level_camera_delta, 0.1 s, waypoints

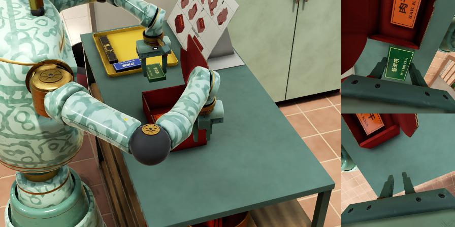R 71 1062 1219, 0 99 12, 100 -1 8, 24. L -75 1098 1607, 0 100 0, -96 0 -27, 59. Base. Camera 1228, -1 63 78, 100 2 0

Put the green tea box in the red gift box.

R499501500500500500500 L520501466500503500490 B500500500
